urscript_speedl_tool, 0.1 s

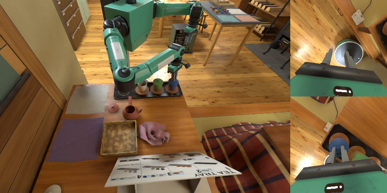R 218 616 689, 11 99 -9, -65 0 -76, 16. L 348 506 1006, 0 100 0, -71 0 -70, 40. Base. Camera 725, 2 76 65, 100 -2 0

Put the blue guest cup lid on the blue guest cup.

speedl(in_tool([-0.005, 0.004, -0.001, 0.00, 0.00, 0.00]), a=5) # right
rq_move(162) # right
speedl(in_tool([0.000, 0.000, 0.000, 0.00, 0.00, 0.00]), a=5) # left
rq_move(161) # left
set_base([0.000, 0.000, 0.00])
